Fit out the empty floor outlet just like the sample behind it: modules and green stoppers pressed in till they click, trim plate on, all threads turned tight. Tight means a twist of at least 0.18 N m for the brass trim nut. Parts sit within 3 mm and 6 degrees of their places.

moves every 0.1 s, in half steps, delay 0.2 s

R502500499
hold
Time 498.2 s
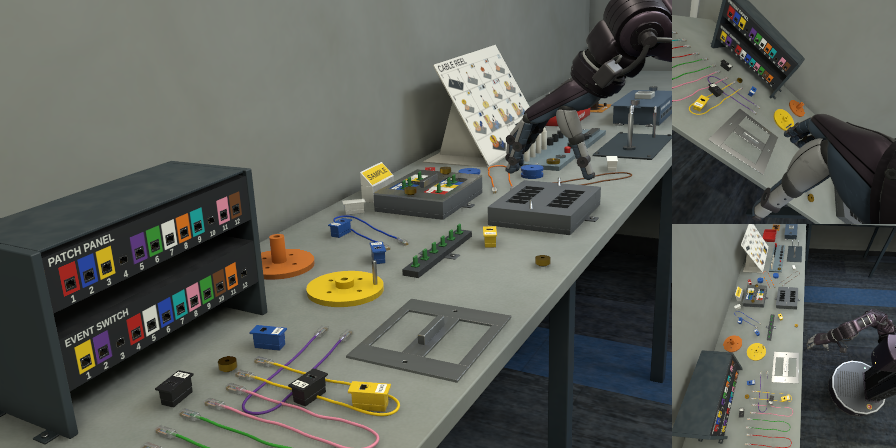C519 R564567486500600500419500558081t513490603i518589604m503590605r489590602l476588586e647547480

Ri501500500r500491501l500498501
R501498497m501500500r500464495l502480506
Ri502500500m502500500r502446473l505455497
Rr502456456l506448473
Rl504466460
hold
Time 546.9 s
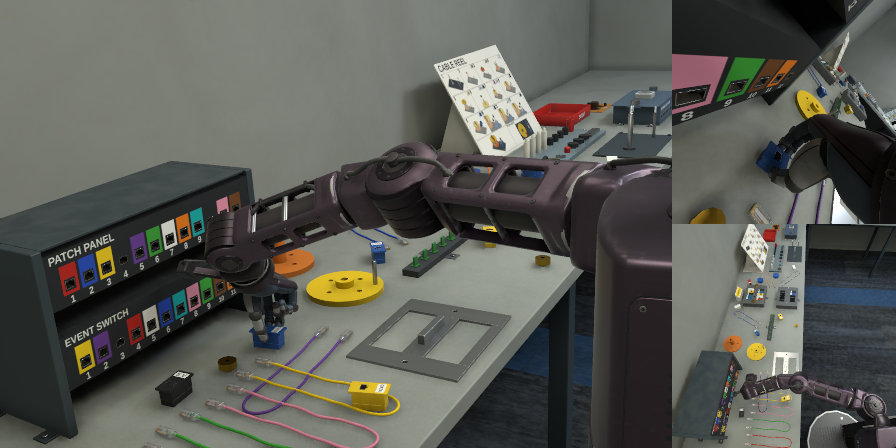C519 R467627507500600500533500594016t513526603i519554605m505554605r491534554l482533548e520562458

R501494497i499485495r500500498
R501476497r500500498l500500498
R501452497
R503420496t502523491i498487496m499488495r500500498l500500498e510448511
R504404495500496500500t502522492i498488496m499489496r500500498e523436513
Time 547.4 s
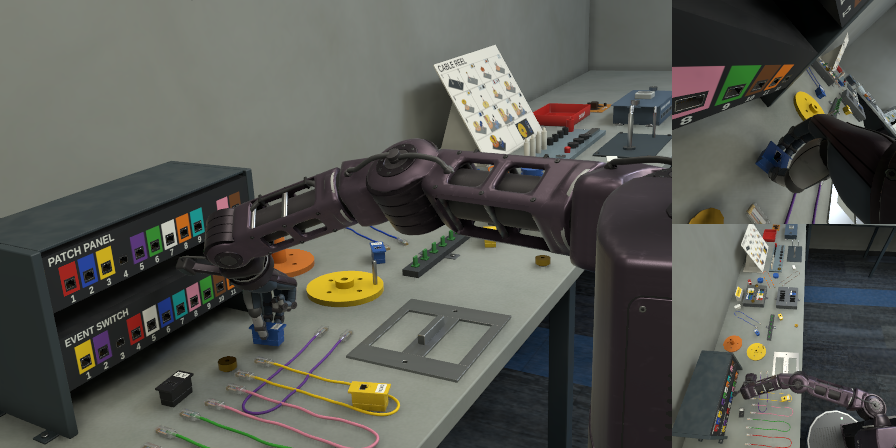C519 R467624507500600500533500594015t513525604i520553605m505553605r492534551l482533546e520562459

R514422479502476499500t502520493i498489496m500490496l500501498e551432532
R523460461502452499500t502518494i498490497r500501498e579442547
R532488449502436499500t502516495m500491497e595456552
R534496444500430500500t502516495i499491497m499492497l500501500e593466544
R534500439500428500500t501515495r500501499l500501500
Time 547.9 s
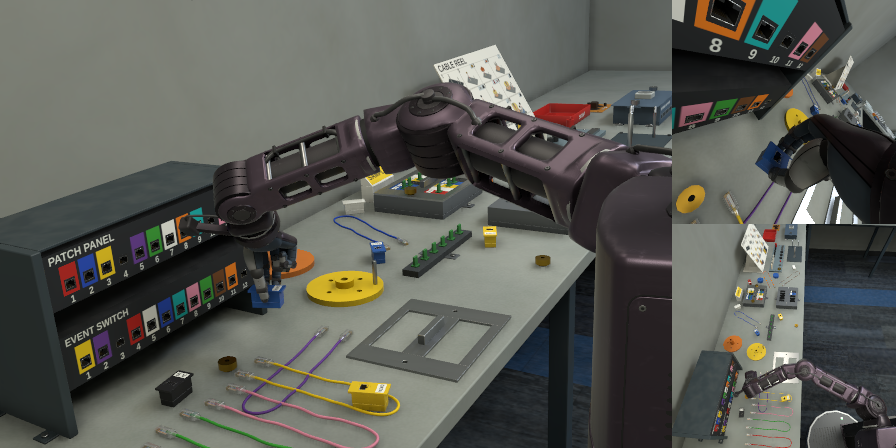C519 R469609502500600501513499599016t513525604i519553605m506553605r492534548l482534543e529547465

R533500438500428500500i499492497m500493497
R533500442500428500500t501516495e590522534
R533500442500428500500t502519494i499490497m500491496r500501500e591538531
R534500444500428500500t502522492i499489496m499489495
R534500444501428502500t502523491i499488496
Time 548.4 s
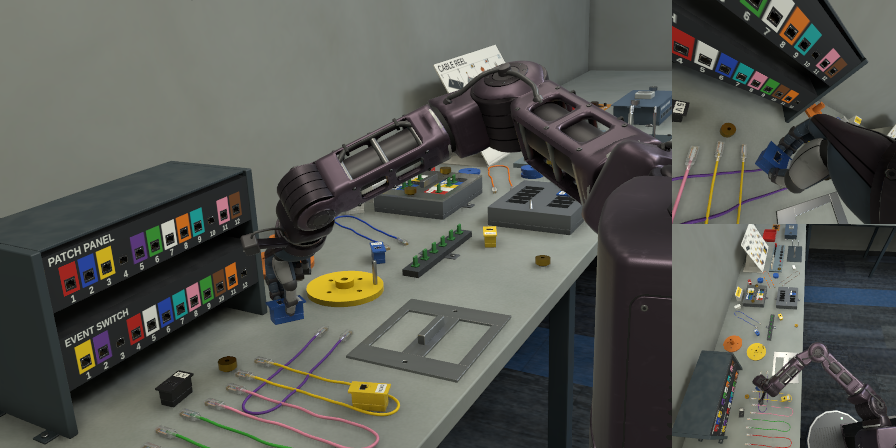C519 R477609489499600502454497589016t513525604i519553605m506553605r492536547l482535543e551544474

R533498442501428502500t502522492
R532500445500428500500
R532500445498428501500
R532500445498428501500t503520493i498490497m499490496
R532498445499428503500t503519493i498491497m499491496
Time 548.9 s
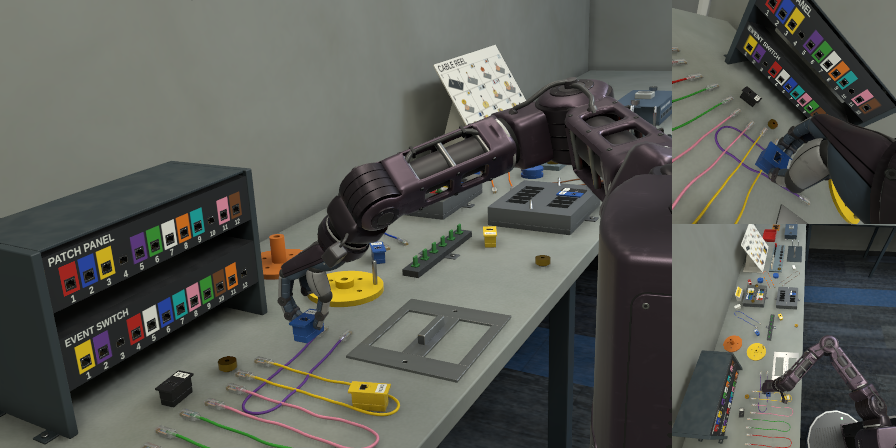C519 R485609475497600503411496546016t512525604i520553605m505553605r492536547l482535543e570550478

R532500445501428502500t503518494
R529500448498434501500m500492496
R526500455498440501500
R519500463498452501500t501518494m500492497
R515500472500464500500
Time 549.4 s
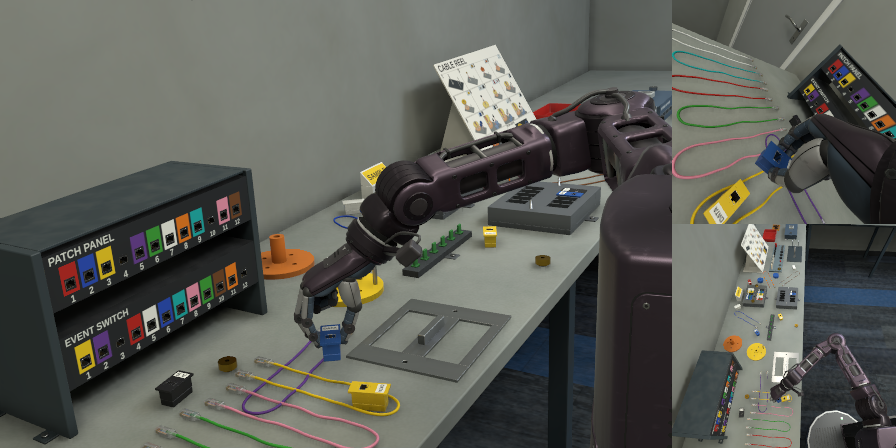C519 R492609463495600500401495490016t513524604i519553605m505553605r492536547l482535543e582554477

R510500484
R503500494499492498500
R501500497
hold
hold
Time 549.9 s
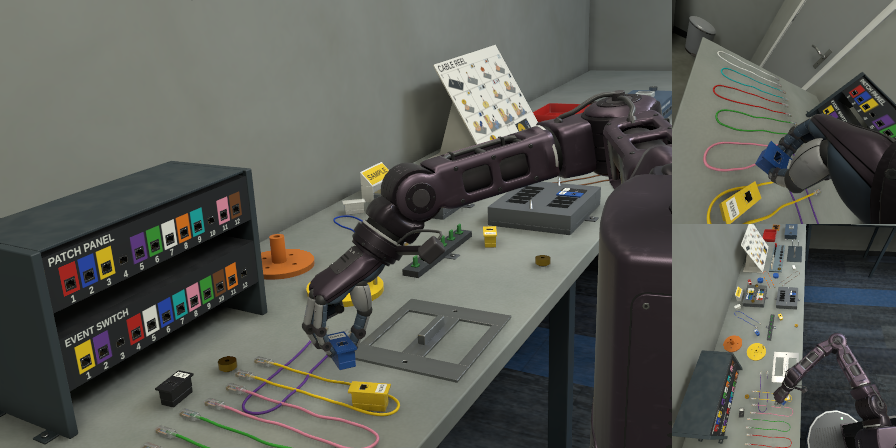C519 R495609458495600498405494469016t513525604i519553605m506553605r492536547l482535543e584555477

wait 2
R499500498
hold
R498502496
hold
R499500498
hold
B500499500
B498497501
B496493503
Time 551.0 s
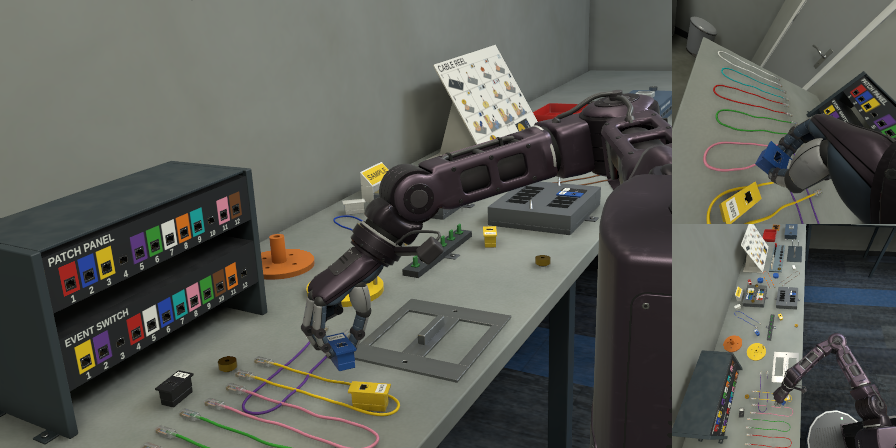C519 R495609458495600498405495469016t513525604i519553605m506553605r492536547l482535543e583555477

B494489505
B493485506
B491481507
B489477508
B488474510
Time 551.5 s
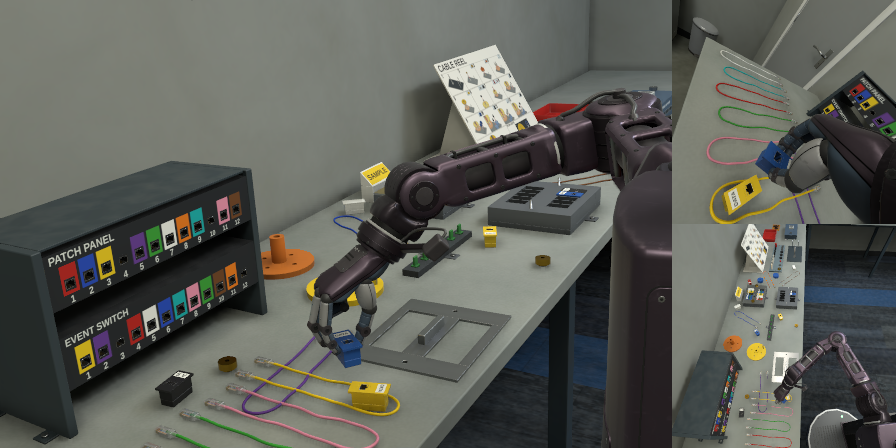C519 R497609460495600498405495468016t513525604i519553605m506553605r492536547l482535543e585555480

B486471512
B484467513
B482464514
B481461515
B480458517
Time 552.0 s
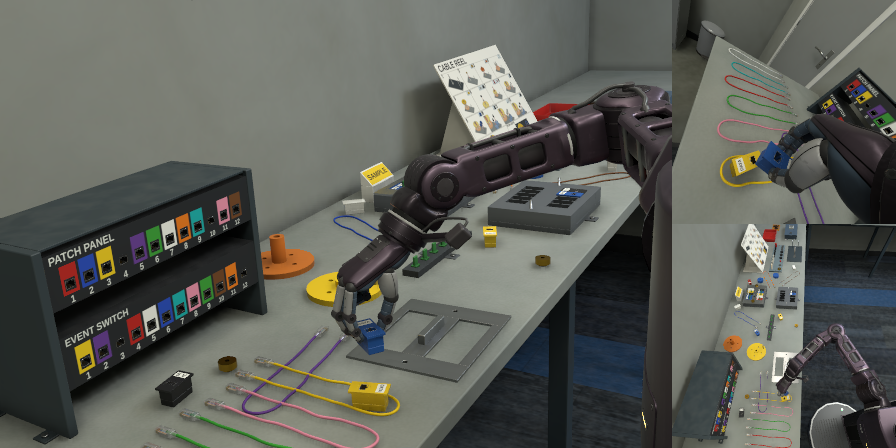C519 R505609468495600498407495465016t513525604i519553605m506553605r492536547l482535543e592555491

B479454518
Rt503518494m499491496 B477451519
B476449520
B475447521
R500498496 B474444522
